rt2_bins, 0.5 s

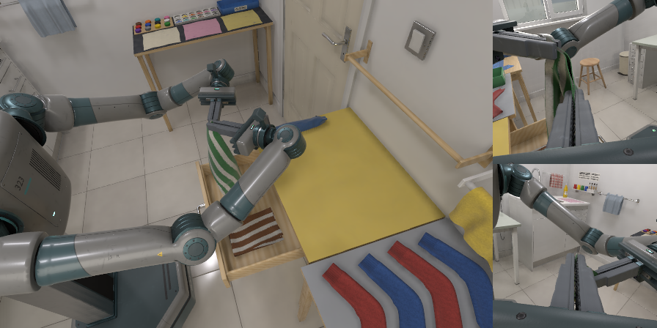R 614 45 1091, -65 74 -18, 75 66 -1, 3. L 611 101 1026, -40 -89 -22, -91 41 0, 3. Base. Camera 582 -583 1641, 12 63 -77, 95 -29 -9

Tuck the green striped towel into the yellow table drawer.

0 140 128 125 117 123 104 253 140 133 133 151 122 141 252 128 128 128
